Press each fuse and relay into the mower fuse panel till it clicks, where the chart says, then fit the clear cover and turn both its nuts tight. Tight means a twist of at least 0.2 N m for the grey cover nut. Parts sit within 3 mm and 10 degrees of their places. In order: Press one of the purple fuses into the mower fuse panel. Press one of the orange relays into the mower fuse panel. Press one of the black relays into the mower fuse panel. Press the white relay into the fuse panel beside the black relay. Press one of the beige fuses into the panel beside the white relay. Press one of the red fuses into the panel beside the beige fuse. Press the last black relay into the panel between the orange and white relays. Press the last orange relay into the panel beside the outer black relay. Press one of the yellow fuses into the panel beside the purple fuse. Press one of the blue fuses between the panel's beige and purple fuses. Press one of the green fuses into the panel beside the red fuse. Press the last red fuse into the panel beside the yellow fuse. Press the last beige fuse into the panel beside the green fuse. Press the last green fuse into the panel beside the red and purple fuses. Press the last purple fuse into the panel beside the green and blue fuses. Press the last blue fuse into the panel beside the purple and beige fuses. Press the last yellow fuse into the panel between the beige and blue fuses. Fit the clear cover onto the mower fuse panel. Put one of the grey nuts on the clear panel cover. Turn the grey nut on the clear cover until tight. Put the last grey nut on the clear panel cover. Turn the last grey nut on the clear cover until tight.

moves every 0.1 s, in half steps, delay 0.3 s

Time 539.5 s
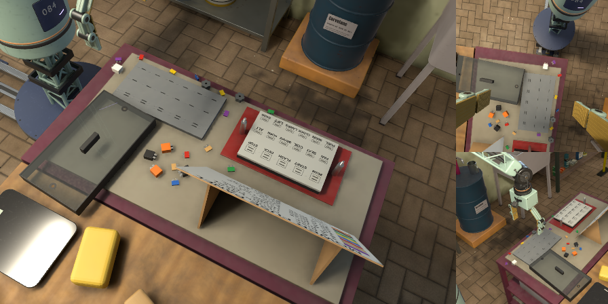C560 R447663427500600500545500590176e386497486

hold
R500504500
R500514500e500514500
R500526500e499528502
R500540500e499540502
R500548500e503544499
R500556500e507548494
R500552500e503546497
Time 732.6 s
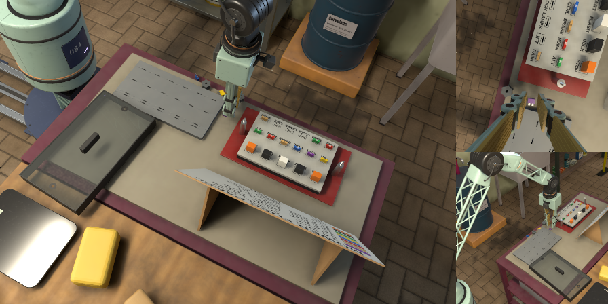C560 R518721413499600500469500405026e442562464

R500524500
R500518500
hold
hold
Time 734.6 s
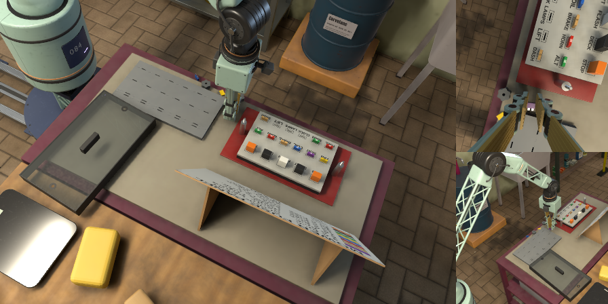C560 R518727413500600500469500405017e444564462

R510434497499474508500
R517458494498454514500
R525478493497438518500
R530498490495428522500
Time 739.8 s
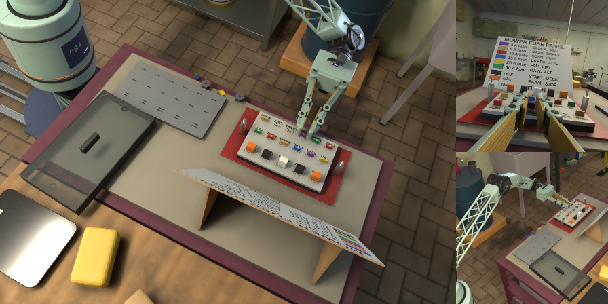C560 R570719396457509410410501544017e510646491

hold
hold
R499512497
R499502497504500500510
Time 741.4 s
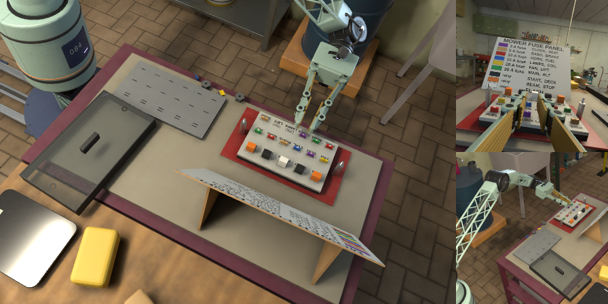C560 R566712398457517412410498544026e506632492

R408506558557518482500
R408512558558520478500
R402508560557522476500
R401510563555524471500
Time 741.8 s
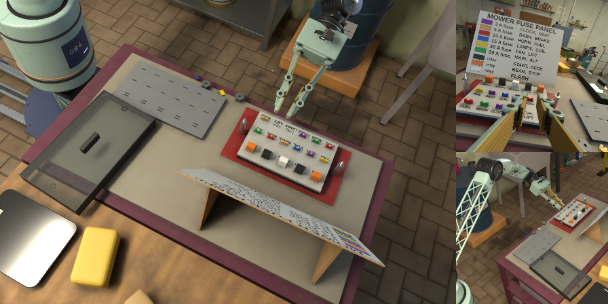C560 R550711408455547424412491547023e493604493

R399510563554528468500
R399508563551532465500
R401508563547532463500
R398508565544534462500
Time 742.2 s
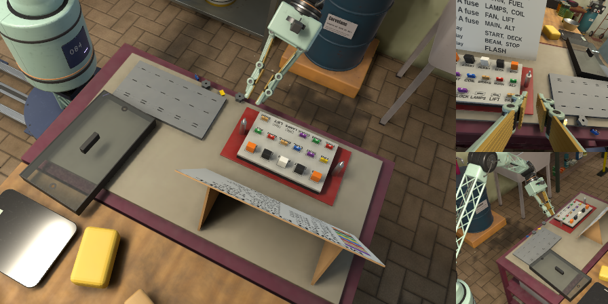C560 R529713421459577451417490554023e472579489

R396506566541538458500
R397510562536540459500
R398512560529540460500
R418518549522536466500
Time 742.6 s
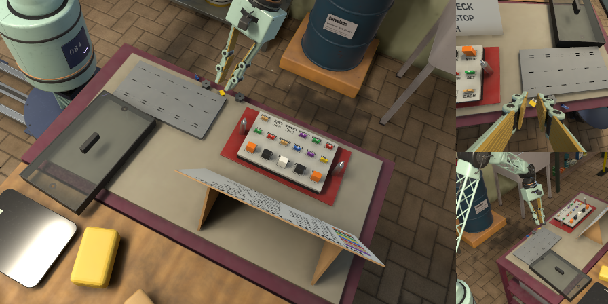C560 R509715434475595480428496569023e447558485

R437522537516528476500
R465524522512518487500
R485522511
hold
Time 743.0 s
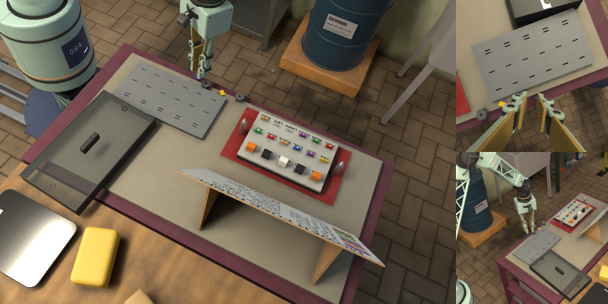C560 R491719445498600497445502584023e425545484

R501506498502500501500
hold
hold
R502504501
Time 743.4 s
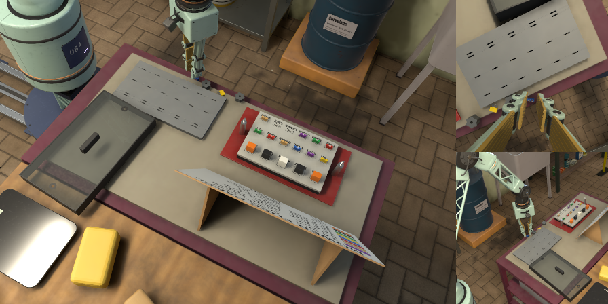C560 R489721446500600500449500586023e425545483

R500510500
R503518499
R503522499
R502520501
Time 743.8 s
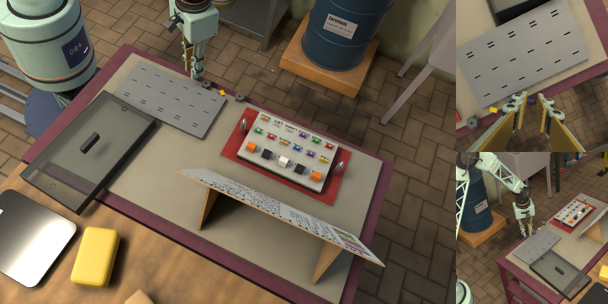C560 R489722446500600500449500586023e425546482

R500514500
R500506500
hold
R500500500
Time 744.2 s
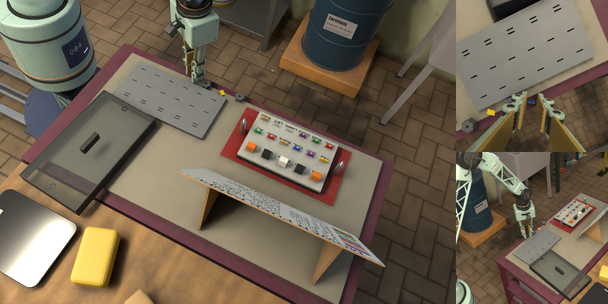C560 R490726446500600500449500586023e428547481

R500500500500500500486
hold
hold
hold
hold
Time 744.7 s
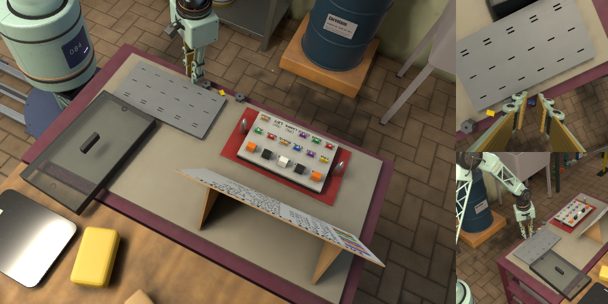C560 R490727446500600500449500586019e428547481

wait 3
R500490500
R500476500
R501456498499500502500
R502446496500500506500
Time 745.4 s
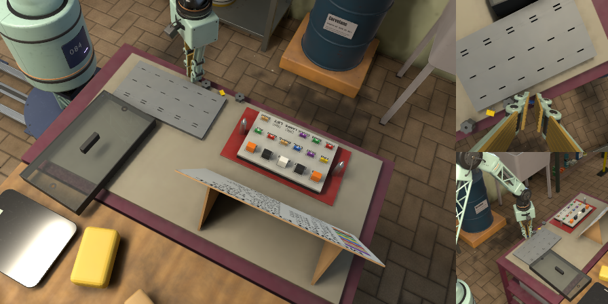C560 R490727446500600500449500586013e428547481

R504448491500496517500
R505460483497490529500
R509484473490486546500
R510502465481484557500
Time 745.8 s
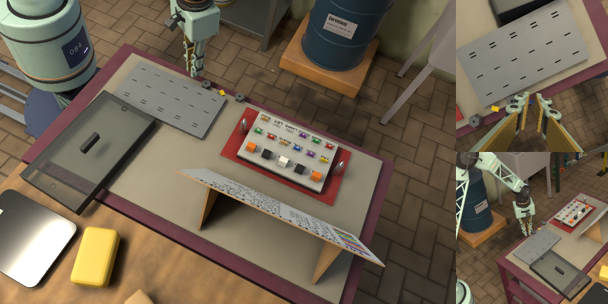C560 R490717446498600499449499586013e424544484

R512518460470484563500
R513520458462482562500
R515522458453482557500
R513520458445480551500
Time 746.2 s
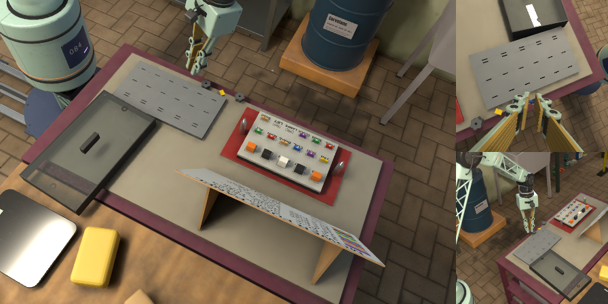C560 R491714440468595492443488581013e443556483

R513522462441478543500
R513522468445478534500
R510520476456482523500
R506516485472488515500
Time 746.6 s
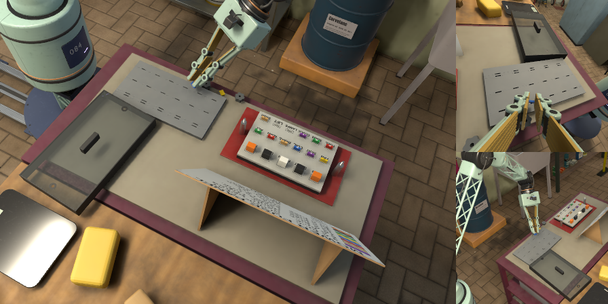C560 R494718431440570462438489578013e469576489

R503512493486494507500
hold
R500502500498498499500
hold
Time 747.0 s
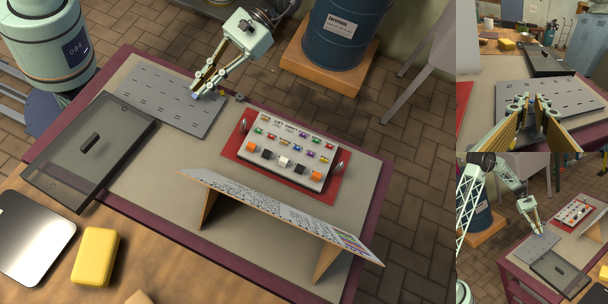C560 R496721427435548440432499573013e481587493

R500500500
R500504500
R500508500
R500508500500500500512
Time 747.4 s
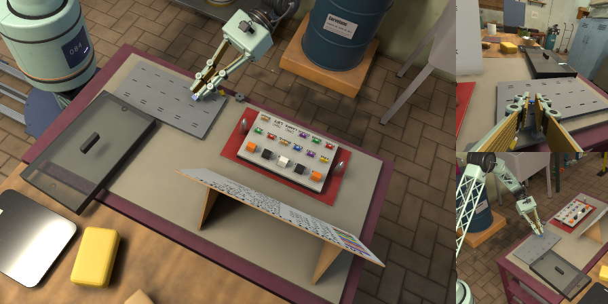C560 R496721427436547439431500572013e481587494

hold
hold
R500500500
R500498500
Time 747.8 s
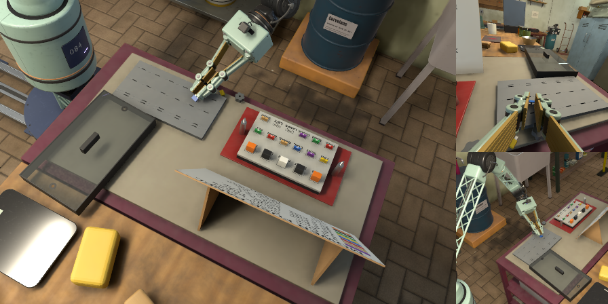C560 R496723427436547439431500572014e482588494

R498492499503502499500
R496484498510504497500
R495478496524506495500
R492480493539510490500
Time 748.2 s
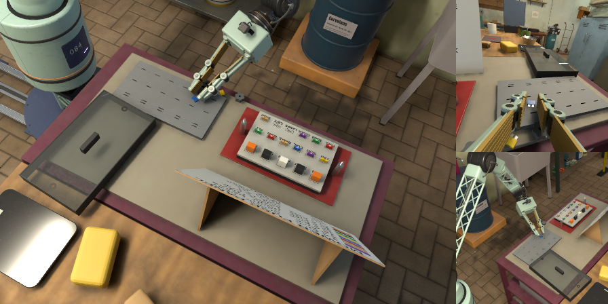C560 R496722427436547439431500573025e481587493

R489484489554512479500
R487490488563512467500
R486490488563510456500
R488492487558510448500
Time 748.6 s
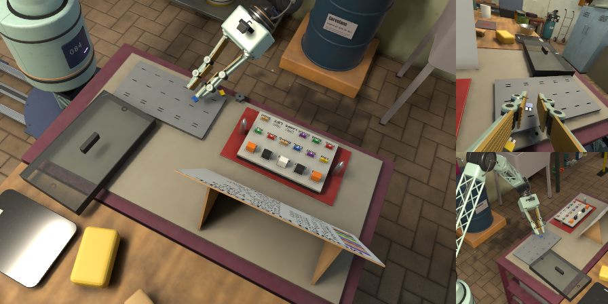C560 R494719426437564456435487575025e471578486

R486492486548508440500
R489492485537506435500
R488496487523504438500
R492500488511504446500
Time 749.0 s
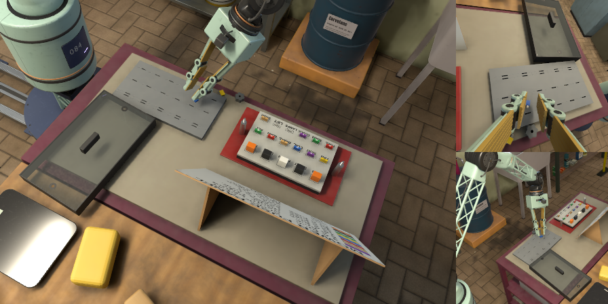C560 R491717423462592490433480572025e446561473

R495504491504504463500
R496502494500504478500
R499504497
hold
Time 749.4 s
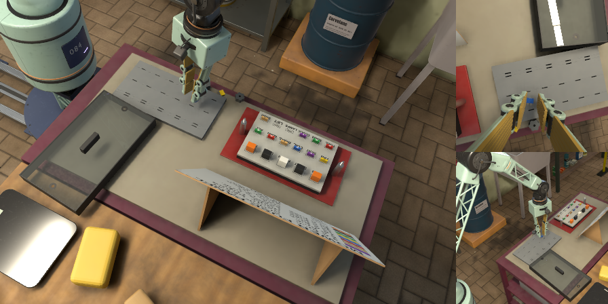C560 R490717421494600500431496572025e428551471

hold
R500500500
hold
R500508500
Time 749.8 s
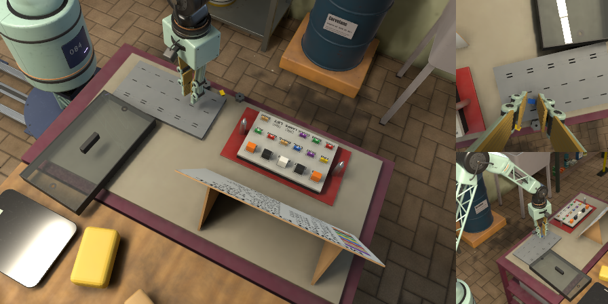C560 R489718421500600500431500573025e424549471

R500516500
R500526500503498499500
R500528500
R500524500
R500514500
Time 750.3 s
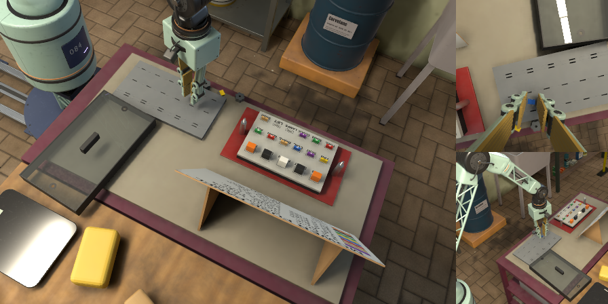C560 R489719421500600500431500573025e424549470

R500506500
hold
hold
hold
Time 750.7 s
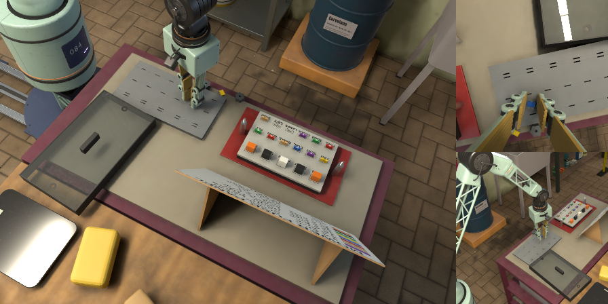C560 R489724421500600501431500572025e427551468

R500502500500500500475
hold
hold
hold
